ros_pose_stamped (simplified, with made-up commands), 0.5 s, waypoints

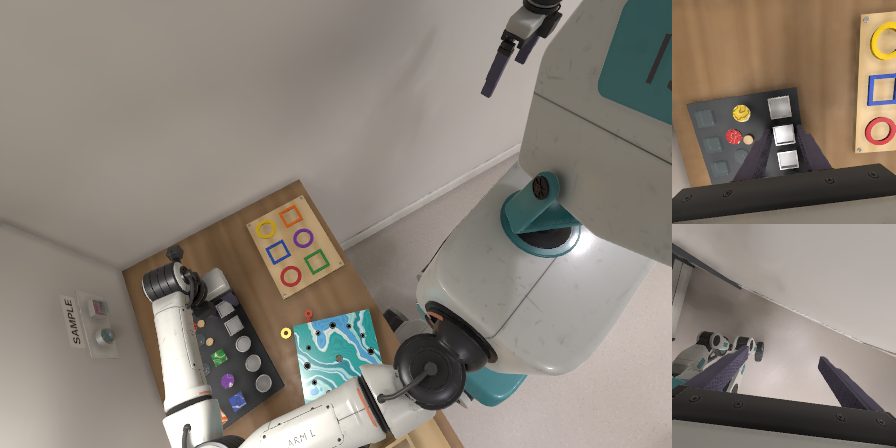R 308 -404 223, 0 0 -100, 0 -100 0, 128. L 447 435 26, 0 0 -100, -21 -98 0, 46. Base. Camera 122 301 835, 32 -24 -92, -71 -70 -6
right_pose: {position: {x: 0.3081, y: -0.4041, z: 0.2235}, orientation: {x: 1.000, y: 0.000, z: 0.000, w: 0.000}}
right_gripper: {position: 0.1280}
left_pose: {position: {x: 0.4468, y: 0.4355, z: 0.0259}, orientation: {x: 0.994, y: -0.106, z: -0.001, w: 0.000}}
left_gripper: {position: 0.0460}
base: {forward: 0.0000, left: 0.0000, turn_left: 0.000}

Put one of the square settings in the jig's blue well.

right_pose: {position: {x: 0.3072, y: -0.4049, z: 0.2236}, orientation: {x: 1.000, y: 0.000, z: 0.000, w: 0.000}}
left_pose: {position: {x: 0.4467, y: 0.4353, z: 0.0360}, orientation: {x: 0.994, y: -0.105, z: 0.002, w: -0.002}}
left_gripper: {position: 0.0260}
